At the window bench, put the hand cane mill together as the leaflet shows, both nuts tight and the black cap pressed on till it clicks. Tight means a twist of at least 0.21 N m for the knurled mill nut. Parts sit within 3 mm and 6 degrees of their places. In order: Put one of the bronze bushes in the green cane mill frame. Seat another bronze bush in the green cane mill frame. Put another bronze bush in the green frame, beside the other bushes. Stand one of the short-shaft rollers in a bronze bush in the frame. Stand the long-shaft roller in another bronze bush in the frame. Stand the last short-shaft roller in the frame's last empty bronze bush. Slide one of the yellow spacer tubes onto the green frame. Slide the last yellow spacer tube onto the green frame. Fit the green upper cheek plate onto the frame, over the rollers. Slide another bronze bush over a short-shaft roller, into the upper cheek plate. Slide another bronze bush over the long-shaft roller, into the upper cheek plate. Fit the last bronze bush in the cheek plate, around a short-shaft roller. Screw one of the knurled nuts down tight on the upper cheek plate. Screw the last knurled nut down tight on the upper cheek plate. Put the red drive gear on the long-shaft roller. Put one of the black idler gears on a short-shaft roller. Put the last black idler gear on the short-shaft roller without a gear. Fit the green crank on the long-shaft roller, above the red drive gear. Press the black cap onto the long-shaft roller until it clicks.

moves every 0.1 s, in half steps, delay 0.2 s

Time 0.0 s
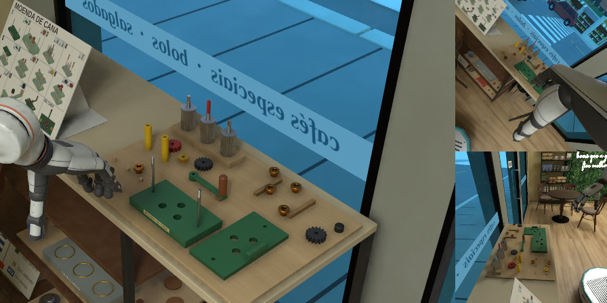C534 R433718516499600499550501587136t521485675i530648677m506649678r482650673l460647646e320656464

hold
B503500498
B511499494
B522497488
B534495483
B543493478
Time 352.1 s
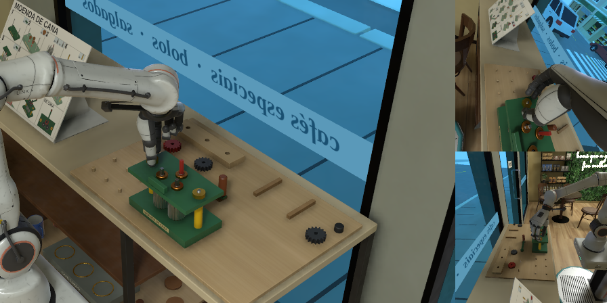C534 R466752614500600499488501599036t521538677i534595678m509595678r486557594l470556584e398655520

R502506499499408504500
R501510498497406503500
R500510500497420503500
R500508500497444503500
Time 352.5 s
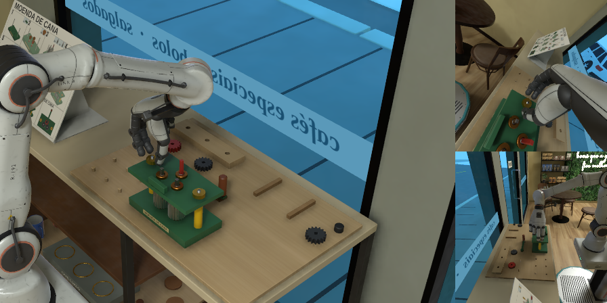C534 R466752614501600500429501570036t521538677i534595678m509595678r486557594l470556584e414657533

R501504498497462503500
R501504498498474501500
R501502498498484501500
R499500498498492501500
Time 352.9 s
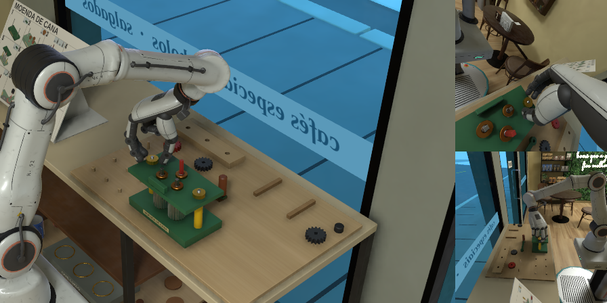C534 R466754614500600500405500531036t521538677i534596678m509595678r486557594l470556584e424661543

hold
hold
R501500498t500503500i500496500m500497500
R501502498t500505500i500493500m500494500
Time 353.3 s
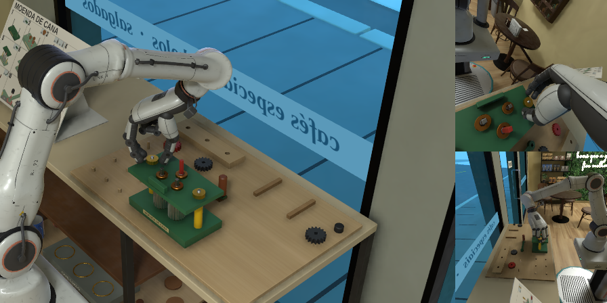C534 R466754614499600499403500523036t521538677i534595678m509595678r486557594l470556584e426662545

hold
Rt500505500i500493500m500494500
R497500497500500500500t500505500i500493500m500494500
Ri500498500m500494500
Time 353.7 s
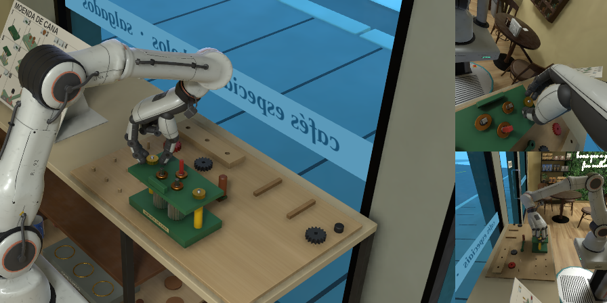C534 R466754614499600499403500524028t521541677i534590679m509590678r486557594l470556584e426662545

Rt500505499i499495499m500497499
R501502498500506500500t502517495i498491497m500493496r500501497l500500497
R501502498500532500500t503528490i498485494m499488493r500500496l501500496
R499502498501562498500t503531489i497484494m499486493r500500496
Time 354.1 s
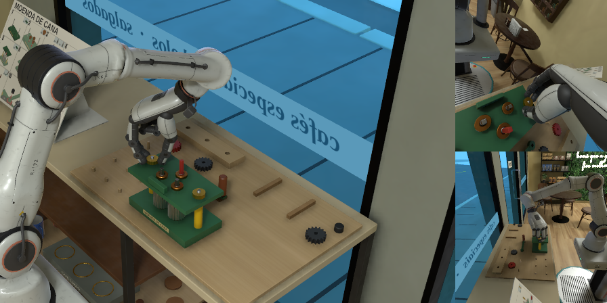C534 R466754614499600498403500524023t521542677i534587679m509586679r486557594l470556584e426662545

R499500496501586498500t504531489i497483494m499486494r500500496l501501496
R499500498502596499500r500500496
R499500498503598497500i497484495r500501496l501501497
R499500498503596497500r500501496l500501497
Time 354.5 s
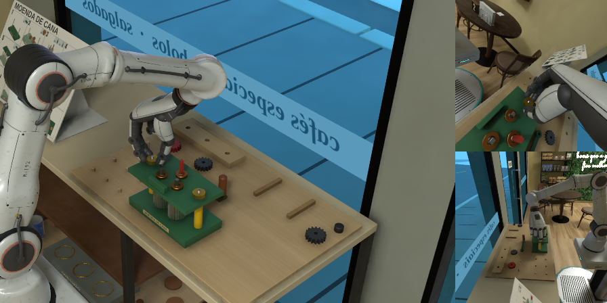C534 R466755614499600497420501560019t520544676i534585678m509585677r486557589l470556580e420658538

R499500496503588497500
R499500496503580497500t506532489r500501496l500501497
R499500498502572494500
R499500498502564494500t507531489m499485494r499501497l500501497
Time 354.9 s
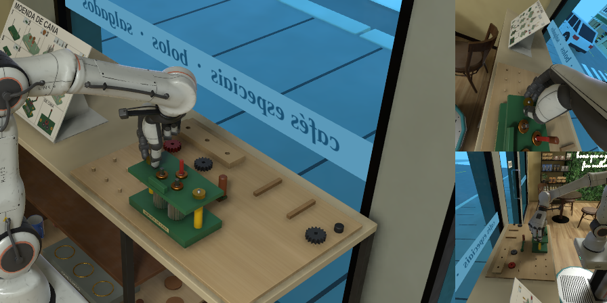C534 R466755614498600498478502597019t519544676i534584678m509586678r486558584l470557576e403655524

R499500498501554496500
R499500498499548498500r499502498l500501499
R499500498499544498500
R499502498499542498500
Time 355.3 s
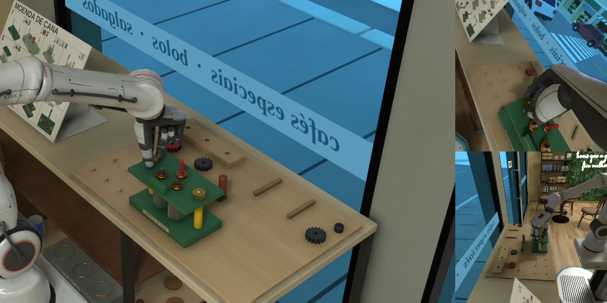C534 R466755614498600499525501597019t520544676i534584678m508585678r486559581l469559573e392655515

R499502498499538498500
R497502497499536498500
R499502498499536498500
R499502498498536499500
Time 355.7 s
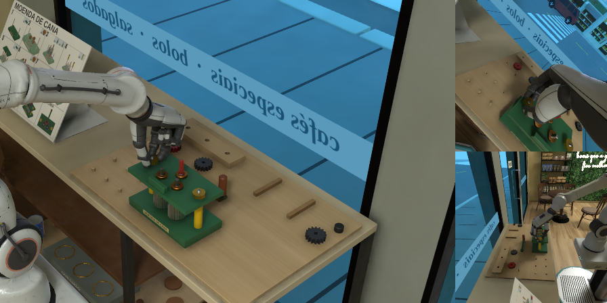C534 R466754614499600499554501584019t520544676i534584678m508585678r485560580l469559572e389656510

R499500498498538499500
R499500498498538499500
R498500499498538499500
R498500499498540499500
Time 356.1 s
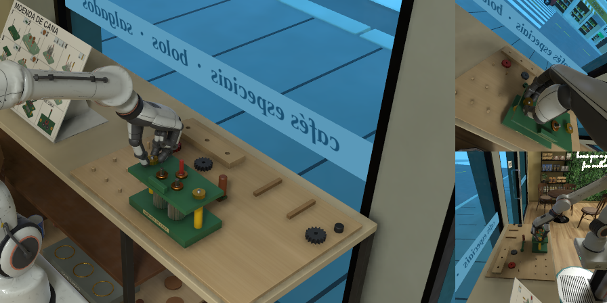C534 R466754614500600500575500566019t520545676i534585678m508585678r485560580l469559572e390656507

R498500499498546501500
R498500499498552501500
R498500499498568499500
R498500499498582499500t507531489i497483494r500501499
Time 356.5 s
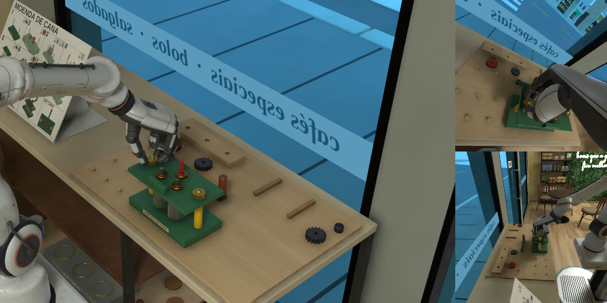C534 R466754614500600500591500540019t520545676i534585679m508585678r485560580l469559572e393656509

R500500500498592501500
R500500500497596503500
R499500502495588503500
R499500502495570503500
